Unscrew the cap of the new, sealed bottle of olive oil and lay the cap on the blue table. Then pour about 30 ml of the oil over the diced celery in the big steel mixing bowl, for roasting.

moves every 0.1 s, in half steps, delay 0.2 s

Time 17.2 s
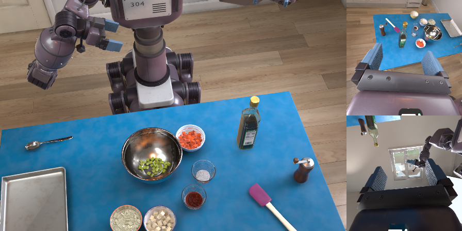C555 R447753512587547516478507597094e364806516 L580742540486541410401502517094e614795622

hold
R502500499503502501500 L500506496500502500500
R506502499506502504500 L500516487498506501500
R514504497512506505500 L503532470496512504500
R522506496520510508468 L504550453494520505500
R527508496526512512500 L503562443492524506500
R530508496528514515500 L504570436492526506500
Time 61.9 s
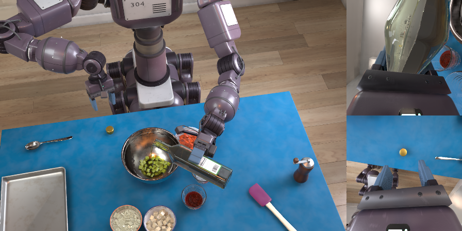C555 R425819488507594466414488450062e339764526 L509812416458501409497600502061e552825540

L499502503502500504500
L499508503504500509500
L498512501508500516500
L498510501511500521500
L500506500515500526500
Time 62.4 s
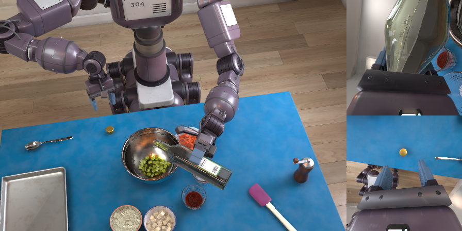C555 R425819488507594466414488450062e339764526 L508814416458501409492600505061e551826541

L507500496517500530500
L509494496517500530500
L510488497516500528500
L505482497514500529500
L502480499513500527500
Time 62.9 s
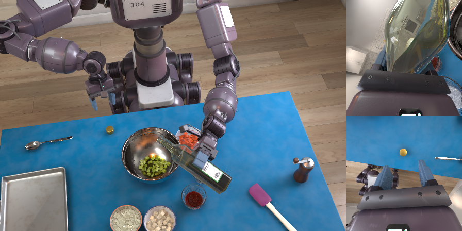C555 R425819488507594466414488450062e339764526 L510815415458504410465592520061e548828541

L500482500511500521500
L501484502508500516500
L501486502505500511500
L498488501504500507500
L498492501502500504500
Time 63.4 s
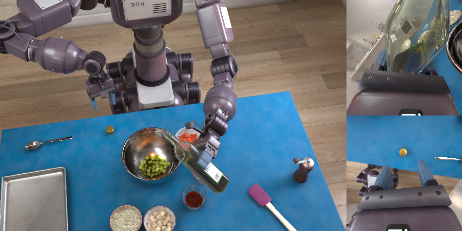C555 R425819488507594466414488450062e339764526 L510811415457506410446578531061e545828540

hold
hold
hold
hold
hold
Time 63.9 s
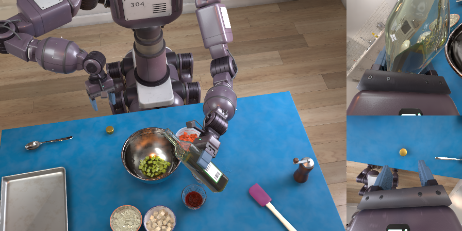C555 R425819488507594466414488450062e339764526 L510811415457506410444577532061e544828540

hold
L500496500500500500500
hold
hold
L507494510503504501500
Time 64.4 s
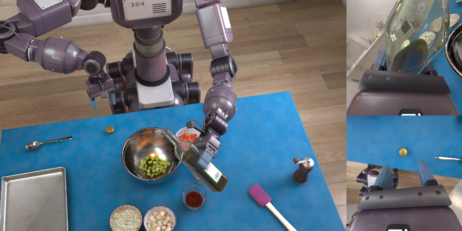C555 R425819488507594466414488450062e339764526 L510811415457506410444576532061e544828540

L516490519506508504500
L530484534511516508500
L540480545517522512500
L548478552520524513500e550498520
L549478554520524513500
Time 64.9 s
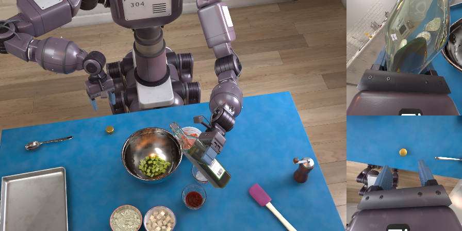C555 R425819488507594466414488450062e339764526 L516808421447511416443569545061e552828543

L549480554521526514500
L552478555521526514500
L552482555521526514500
L552486555521526514500
L551490553521526514500
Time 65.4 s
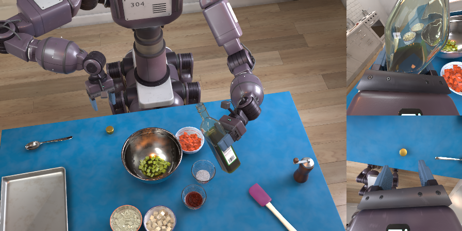C555 R425819488507594466414488450062e339764526 L530804436427517434448549570061e565826548

L551494553521526514500
L551498553522526513500
L551500553522524513500
L549504554521524514500e519494511
L549512554521526514500
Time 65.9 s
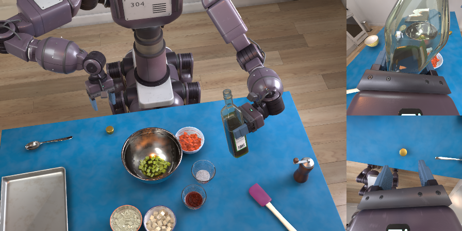C555 R425819488507594466414488450062e339764526 L544803450412518457462526589061e574823552

L548520552521526514500
L548528547521524514500
L540546540517520512500
L529558532513516509500
L518560518
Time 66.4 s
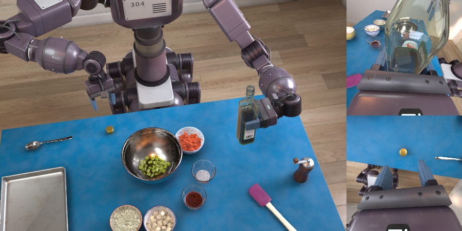C555 R425819488507594466414488450062e339764526 L555809463403512478479506598061e578822555

L508554507504504503500
L501544502
L498534501
L500522500
L501512502
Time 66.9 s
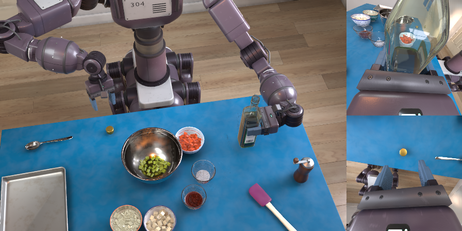C555 R425819488507594466414488450062e339764526 L559823466402509485485500599061e577824555

L500504500
hold
hold
hold
L500498500
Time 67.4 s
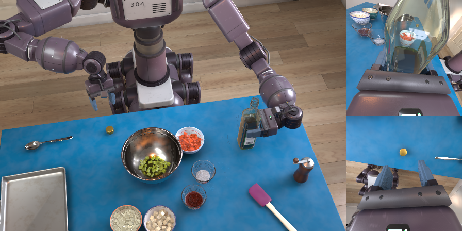C555 R425819488507594466414488450062e339764526 L559826466402509485485500599061e576824555

hold
hold
hold
L500500500500500500533
hold
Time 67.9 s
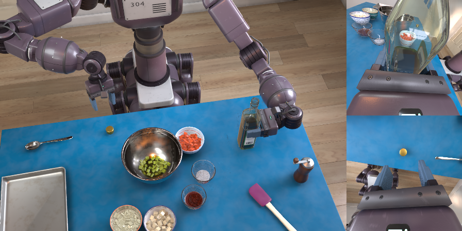C555 R425819488507594466414488450062e339764526 L559826466402509485485500599061e576824555

hold
hold
hold
hold
hold
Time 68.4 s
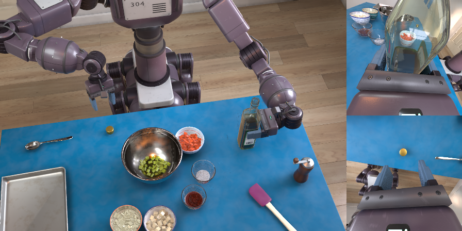C555 R425819488507594466414488450062e339764526 L559826466402509485485500599086e576824555

hold
L504500500
L515500504
L535498507
L563496509
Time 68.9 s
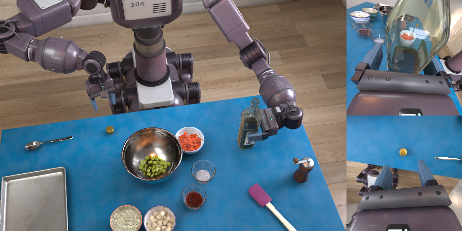C555 R425819488507594466414488450062e339764526 L560826466402509485485500599094e577824555

L580488516500498500500
L583474528501492497500
L572460536503486492500
L546446542504482489500
L522440545504478489500
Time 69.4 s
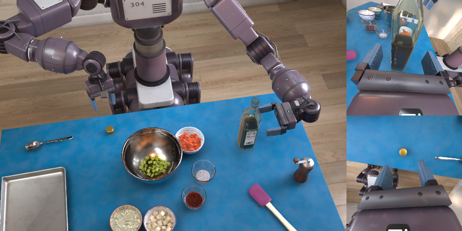C555 R425819488507594466414488450062e339764526 L578822471402511481481500598094e583818556

L513440545504478489500
L512444541503480492500e529510562
L508458530502486495500
L504474518500492496500
L504488507501496497500
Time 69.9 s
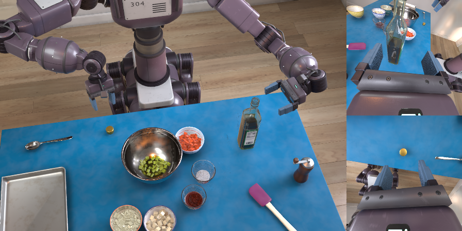C555 R425819489507594466414488450062e339764526 L584806483410522462461500592094e595821578

hold
hold
hold
L500500500
hold
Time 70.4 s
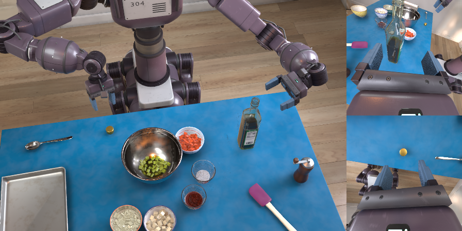C555 R425819488507594466414488450062e339764526 L585805484411523461460500591094e596821579

L500502500
hold
hold
hold
hold
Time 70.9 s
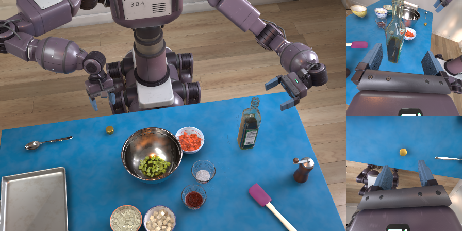C555 R425819488507594466414488450062e339764526 L585805484411523461460500592094e596821579

hold
hold
hold
hold
hold
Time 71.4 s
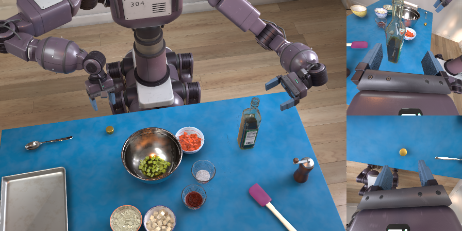C555 R425819488507594466414488450062e339764526 L585805484411523461460500592094e596821579

hold
hold
hold
hold
hold
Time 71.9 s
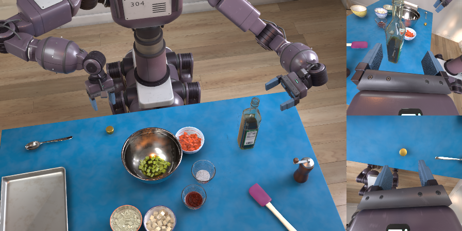C555 R425819488507594466414488450062e339764526 L585805484411523461460500592094e596821579

hold
hold
hold
hold
hold
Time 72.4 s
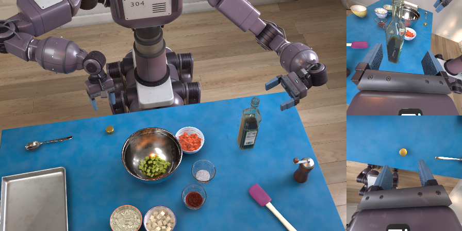C555 R425819488507594466414488450062e339764526 L585805484411523461460500592094e596821579

done
